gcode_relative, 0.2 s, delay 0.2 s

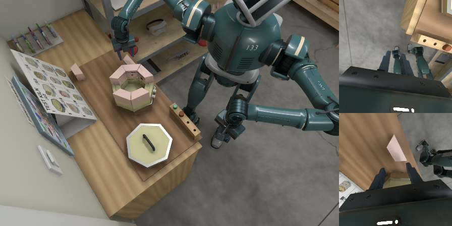R 215 -514 942, 0 0 -100, -76 64 0, 56. L 400 113 992, 1 0 -100, -36 -93 0, 27. Base. Camera 831 69 1872, -41 -21 -89, -48 88 2

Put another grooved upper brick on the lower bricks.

T1 G91 G1 X-5.9 Y-3.2 Z-9.0 A0.1 B0.0 C3.7 S56.4
